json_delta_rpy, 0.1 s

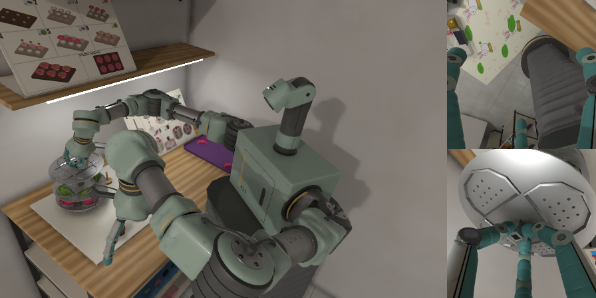R 570 -471 1035, 22 -36 -90, 62 77 -16, 14, tips 0 -19 147, 9 4 146, -11 13 150. L 450 49 1175, 0 0 -100, 0 -100 0, 142, tips 0 82 147, 71 -41 147, -71 -41 147. Base. Camera 522 495 1721, -43 -72 -55, -89 43 13

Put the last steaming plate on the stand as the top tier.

{"right": {"position": {"x": 0.2, "y": -0.3, "z": -1.5}, "rotation": {"roll": 0.2, "pitch": -0.5, "yaw": -0.5}, "grip": 0.00}}
